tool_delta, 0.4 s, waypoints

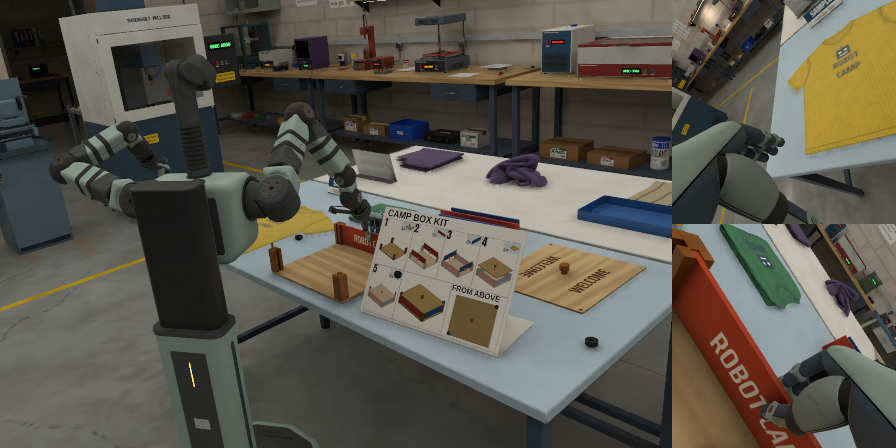R 43 742 1878, 3 100 3, 61 -4 79, 3, tips 13 30 105, 17 47 106, 4 45 105, -10 43 102. L -657 553 2051, -1 100 -1, -24 -1 -97, 81, tips 13 10 103, 18 -89 104, 3 -89 105, -11 -90 102. Base. Camera 1613, -3 34 94, 99 10 0

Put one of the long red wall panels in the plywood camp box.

R500499498500500500511t500493499i500507499m500508499r500508500 L500501500 B500500500
